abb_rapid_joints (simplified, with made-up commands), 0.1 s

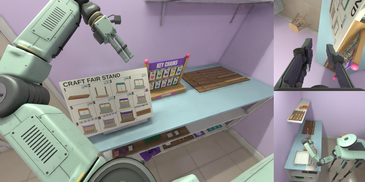R joints -42 113 62 77 28 108 15, 622 -126 398, -41 -52 -75, 87 4 -50, 30. Torso joints 614. Base. Head -21 42. Camera 235 -30 551, 70 -27 -66, -35 -94 0
MoveAbsJ [-42.0,112.8,61.5,76.7,27.6,108.4,14.5], v10, fine, tool0;
g_MoveTo 29.5;
Set_torso [613.6];
Set_base [0.0,0.0,0.0];
Set_head [-20.8,41.5];

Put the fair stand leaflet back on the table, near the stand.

MoveAbsJ [-42.0,112.8,61.5,76.8,27.6,108.4,14.5], v150, fine, tool0;
Set_base [11.2,33.4,-0.7];
Set_head [-20.6,41.5];
